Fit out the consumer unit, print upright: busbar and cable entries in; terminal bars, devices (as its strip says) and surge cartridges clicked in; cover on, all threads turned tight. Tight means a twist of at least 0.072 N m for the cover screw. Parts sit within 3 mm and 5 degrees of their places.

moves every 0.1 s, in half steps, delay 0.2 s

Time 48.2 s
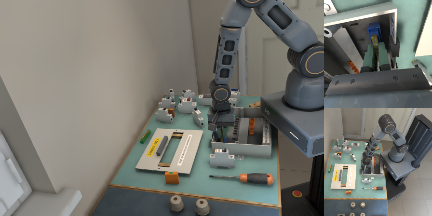C529 R535668475500600500405500530008e562538475

hold
R498494502502500500510
hold
hold
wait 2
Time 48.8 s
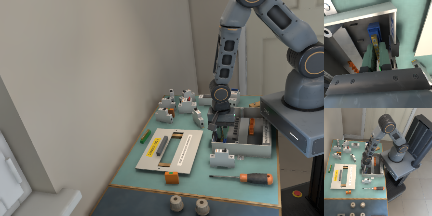C529 R535667475500600500405500530015e562537475

hold
R500466500
R494434501500500498511
R461438513500504500500
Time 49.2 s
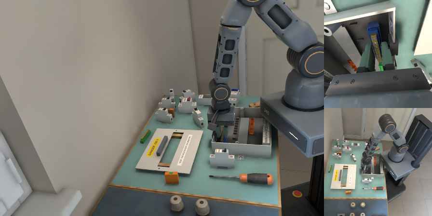C529 R535667476500600500405500530018e562537475

R421464526500508500500
R393490535500508498500
R388504538500506500500
R384514540500504502500
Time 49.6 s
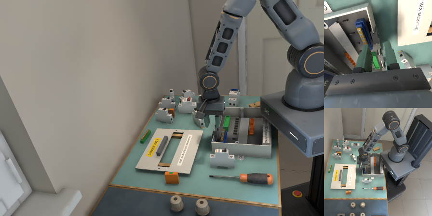C529 R524656479501600500406500534029e569533476

R384518540500504502500
R384518538500504500500
R384518538
R384520538500502502500
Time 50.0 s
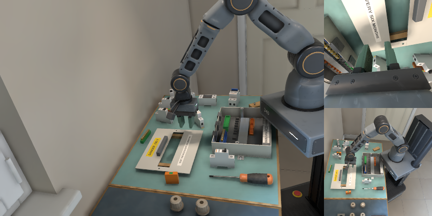C529 R499658488501600500407501537029e556543480

R386522538
R390522536500502502500
R393520533
R411518529
